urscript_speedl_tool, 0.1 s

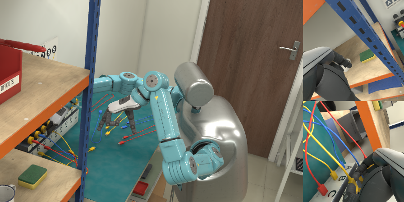R -315 1028 1567, -38 92 8, -23 -1 -97, 2, tips 18 35 107, 18 57 109, 7 46 62. L -14 728 1176, 0 100 0, 100 0 9, 72, tips 15 12 123, 16 -105 124, 6 -44 74. Base. Camera 1938, 7 46 89, 99 -14 0

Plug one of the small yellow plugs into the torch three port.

speedl(in_tool([-0.025, 0.000, 0.009, 0.00, 0.00, 0.00]), a=5) # right
rq_move(255) # right
set_thumb([0.000, 0.000, 0.000]) # right
set_index([0.000, 0.000, 0.000]) # right
set_middle([0.000, 0.000, 0.000]) # right
speedl(in_tool([0.000, 0.000, 0.000, 0.00, 0.00, 0.00]), a=5) # left
rq_move(64) # left
set_thumb([0.000, 0.000, 0.000]) # left
set_index([0.000, 0.000, 0.000]) # left
set_middle([0.000, 0.000, 0.000]) # left
set_base([0.000, 0.000, 0.00])
